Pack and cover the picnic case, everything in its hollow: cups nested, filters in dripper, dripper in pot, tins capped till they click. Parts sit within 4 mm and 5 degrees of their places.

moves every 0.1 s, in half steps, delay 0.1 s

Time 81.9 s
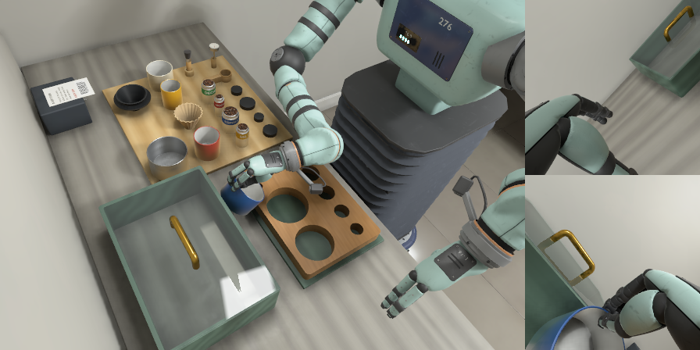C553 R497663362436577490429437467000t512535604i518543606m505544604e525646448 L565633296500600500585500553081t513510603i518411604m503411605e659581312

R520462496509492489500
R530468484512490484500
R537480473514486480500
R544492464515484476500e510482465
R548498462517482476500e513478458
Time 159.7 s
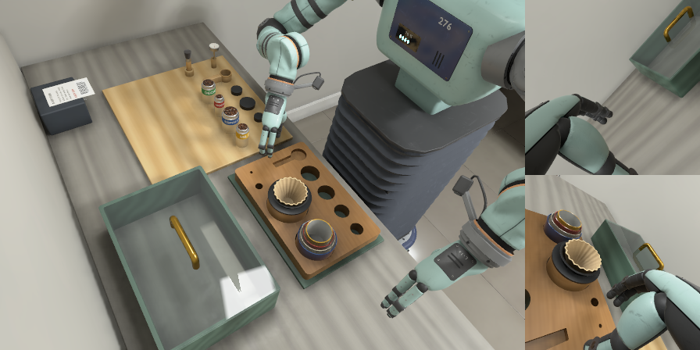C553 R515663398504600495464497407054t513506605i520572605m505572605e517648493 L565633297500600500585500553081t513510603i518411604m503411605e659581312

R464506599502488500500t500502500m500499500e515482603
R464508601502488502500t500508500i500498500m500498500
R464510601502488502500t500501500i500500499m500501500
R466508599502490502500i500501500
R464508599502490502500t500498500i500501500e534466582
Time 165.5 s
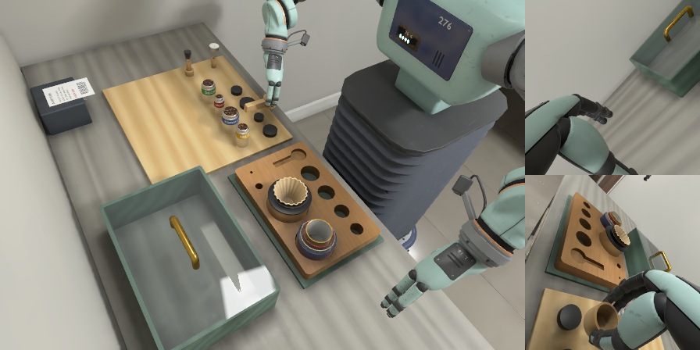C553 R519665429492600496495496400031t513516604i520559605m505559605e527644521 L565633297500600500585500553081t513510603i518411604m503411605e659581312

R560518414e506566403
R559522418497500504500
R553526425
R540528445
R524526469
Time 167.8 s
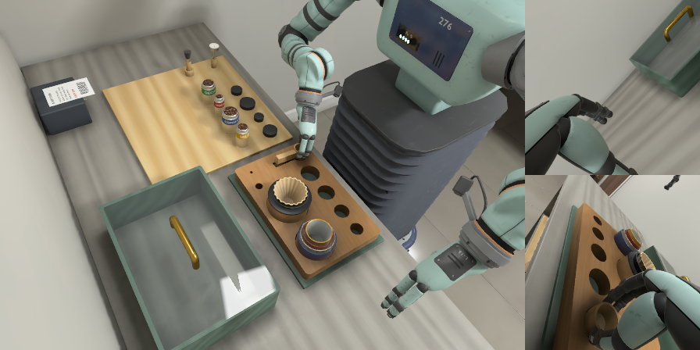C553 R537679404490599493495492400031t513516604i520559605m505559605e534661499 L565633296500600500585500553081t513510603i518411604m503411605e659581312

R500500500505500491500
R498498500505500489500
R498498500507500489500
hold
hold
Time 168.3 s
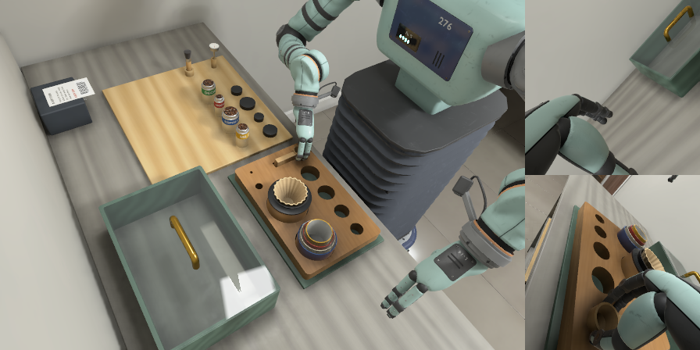C553 R536679403498600498495498400031t512516604i520559605m505559605e531660496 L565633296500600500585500553081t513510603i518411604m503411605e659581312

hold
Rt501511498i499495499m500495499
Rt499500500i500499500m500499500
Rt500499500i500501500m500501500
Rt500499500i500502500m500502500
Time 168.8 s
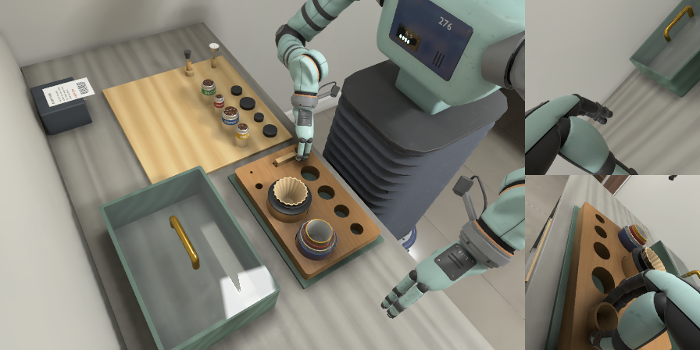C553 R536679403498600498495498400033t512515604i520559606m505560606e531660496 L565633296500600500585500553081t513510603i518411604m503411605e659581312

R500498504t500499500i500502500m500502500
Rt500498500i500503500m500503500
Rt501493500i500509500m500508500
Rt501495500i500508500
hold
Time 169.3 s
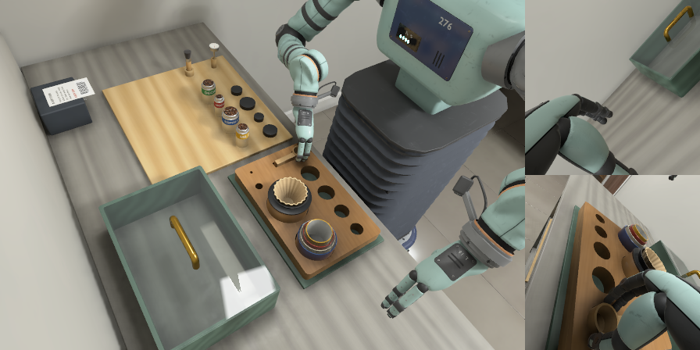C553 R536680403498600498495498400044t512510604i520566606m505567606e531660497 L565633296500600500585500553081t513510603i518411604m503411605e659581312

hold
R500490502
R500480502
R499476504
R497476508
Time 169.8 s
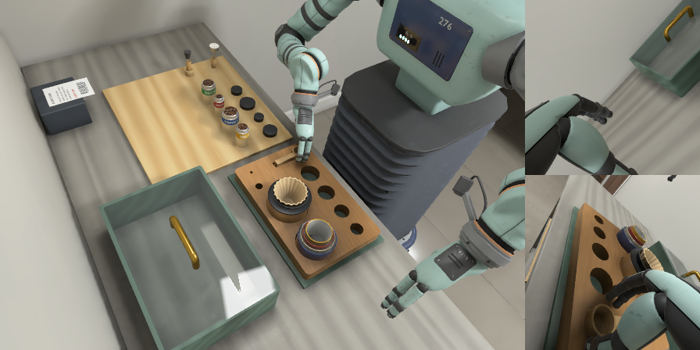C553 R536677403498600498495498400049t513509604i520569606m505570606e530659496 L565633296500600500585500553081t513510603i518411604m503411605e659581312

R490478519500504498500t500503500m501499500
R480482531500514498500t500508500i500497500m500496499
R471488542500522500500t500503500i500498500m500497500
R466494554500530500500t500505500i500497500m500497500e518498548
R461500559502534498500t500499500i500499500m500499500e525498553
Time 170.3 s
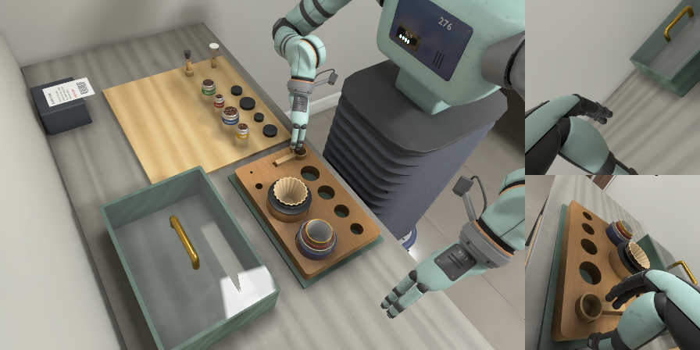C553 R531673411498600498482498402042t513513604i520568606m505567605e530657505 L565633296500600500585500553081t513510603i518411604m503411605e659581312

R459504561502536498500
R459506561500536500500t500498500
R459508561502536500500m500501500
R459508559502536500500
R459510559502536500500
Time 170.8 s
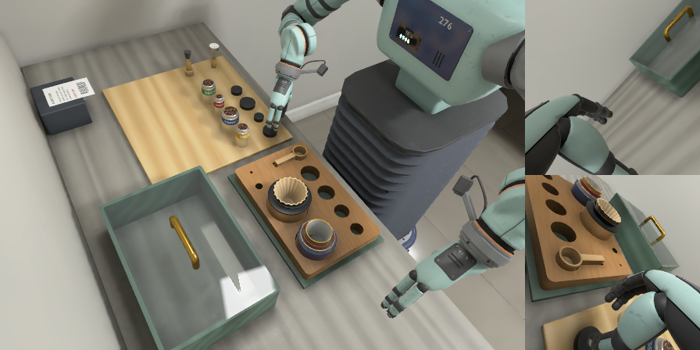C553 R519675428500600499450499413042t513512604i520567606m505566605e538654519 L565633297500600500585500553081t513510603i518411604m503411605e659581312

R462514555502530500500
R468516548500524500500
R476516537500516502500
R487514524
R494510513
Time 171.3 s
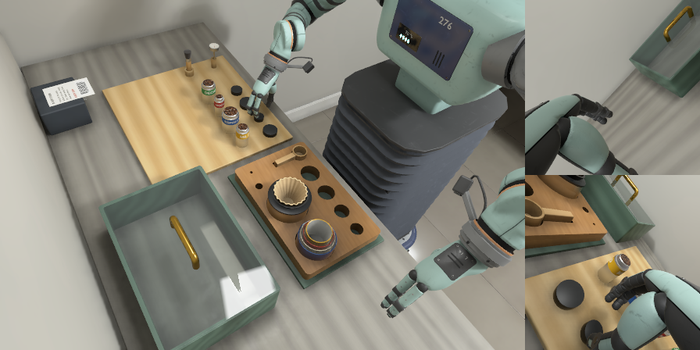C553 R510679440500600500432500427042t513512604i520567606m505567605e544652528 L565633297500600500585500553081t513510603i518411604m503411605e659581312

hold
R500500502
hold
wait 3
R502496500
hold
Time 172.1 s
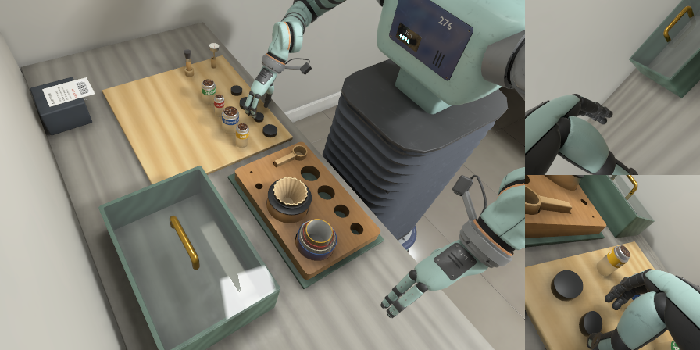C553 R510680441500600500432500427042t513512604i520567606m505567605e544652529 L565633297500600500585500553081t513510603i518411604m503411605e659581312

R502498500
hold
hold
R500512502500500498500
R500528502t500503500i500497500m500497500
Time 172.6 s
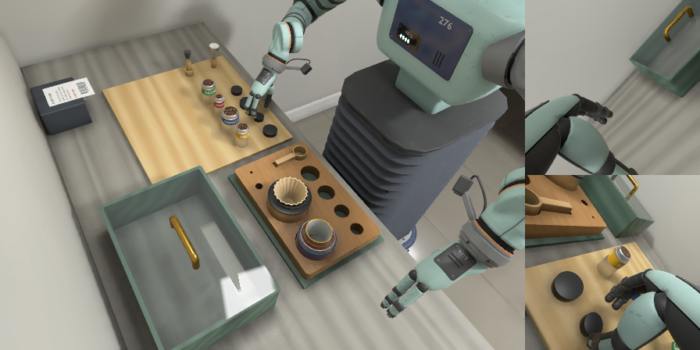C553 R510682441500600500432500427042t513512604i520567606m505567605e545652528 L565633297500600500585500553081t513510603i518411604m503411605e659581312

R500528502t500505500i500495500m500495500
R500520502i500495500m500495500
R500512504t500504500i500494500m500495500
Rt500504500i500494500m500495500
Rt500504500i500494500m500495500
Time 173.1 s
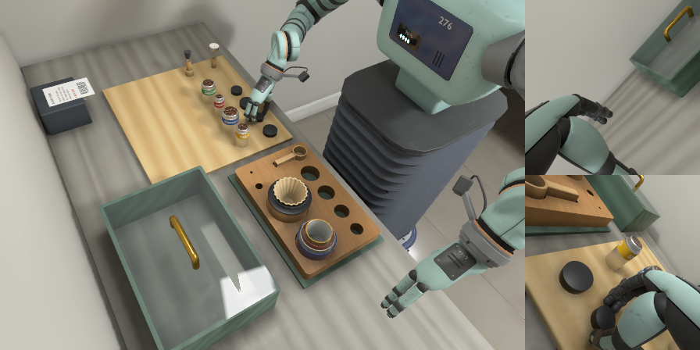C553 R510687441501600500432500427030t513518605i520559606m505560605e547653529 L565633297500600500585500553081t513510603i518411604m503411605e659581312

Rt500504500i500494500m500495500
Rt500502500m500495500
Rt500499500i500499500m500495500
Rt500507499i499496499m500498499
Rt501518495i499491497m500495497
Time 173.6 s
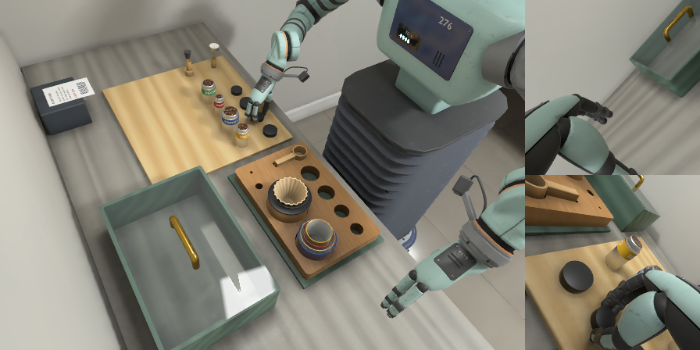C553 R510687441500600500432500427025t513518605i520555606m505555606e547653529 L565633297500600500585500553081t513510603i518411604m503411605e659581312

Rt502527492i498488496m500491496
Rt503524492m500491496
Rt503524492i498487496m500489496
hold
R502494500
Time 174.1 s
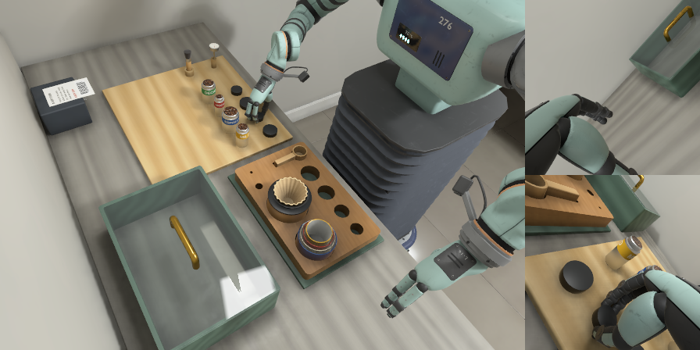C553 R510687441500600500432500427021t512522604i520555606m506555605e547653529 L565633297500600500585500553081t513510603i518411604m503411605e659581312

R498474500
R492454503
R472442505500504500500
R450436506500506500500
R428440507500506500500
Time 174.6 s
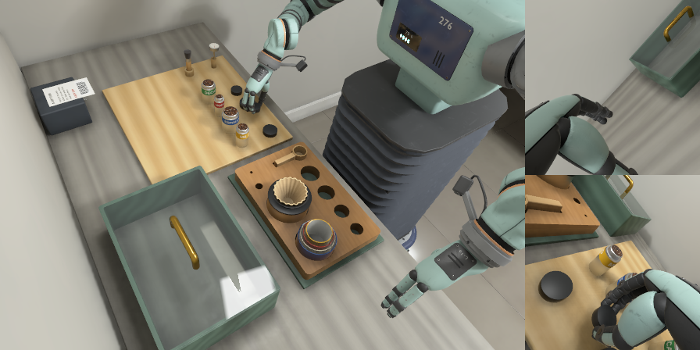C553 R504675442500600500430500428021t512522604i521555606m506555605e539649528 L565633297500600500585500553081t513510603i518411604m503411605e659581312

R414450508500508500500e446472486
R415464510500508500500t504525491i497486495m499488495e458478485
R427478509500508500500t504526490i497485495m499487494
R451496508
R474510505
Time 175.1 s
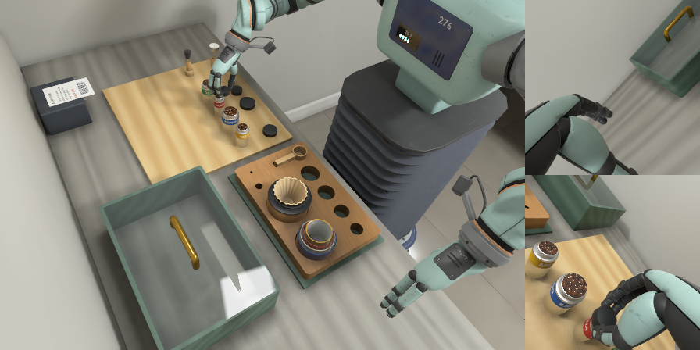C553 R483668444501600500426501433021t513522604i520555606m505555605e528643525 L565633297500600500585500553081t513510603i518411604m503411605e659581312

R490508503
hold
hold
hold
R502502502
R502506502
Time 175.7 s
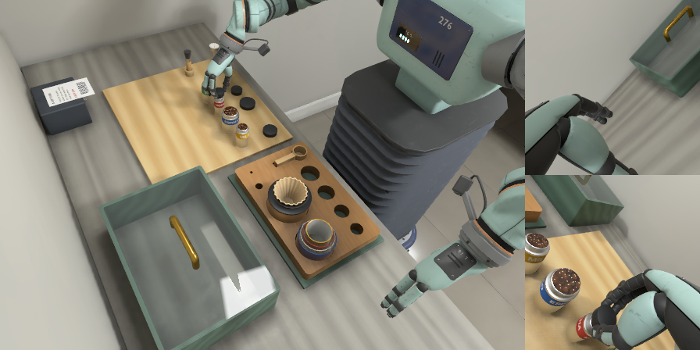C553 R481669444501600500426501433021t513522604i520555606m505555605e529644525 L565633297500600500585500553081t513510603i518411604m503411605e659581312

R500508502
R500508502
R502506502
R502506502
R502508502
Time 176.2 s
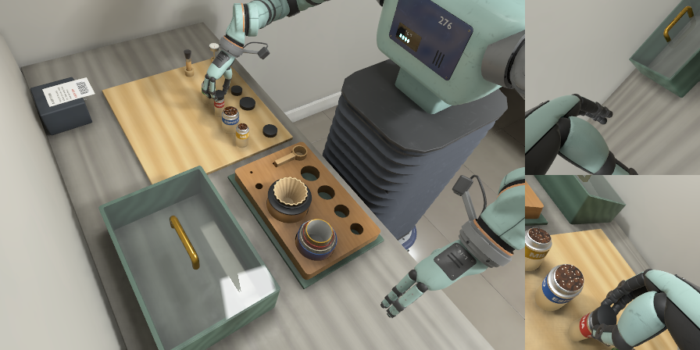C553 R481672444501600500426501433021t513522604i520555606m505555605e530645525 L565633297500600500585500553081t513510603i518411604m503411605e659581312

R502510502
R500510502
R500510502
hold
hold
